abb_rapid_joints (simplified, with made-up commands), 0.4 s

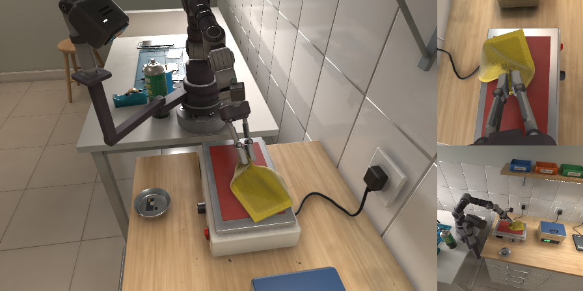R joints 55 31 19 87 1 26 165, 323 -249 143, 55 -29 -79, -46 -89 0, 4. Camera 528 -617 526, -45 61 -65, 80 60 0
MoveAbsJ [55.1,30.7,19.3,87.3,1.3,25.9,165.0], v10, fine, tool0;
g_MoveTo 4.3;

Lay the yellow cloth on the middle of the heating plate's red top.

MoveAbsJ [56.9,27.2,18.4,100.3,1.2,25.3,164.4], v150, fine, tool0;
g_MoveTo 0.0;
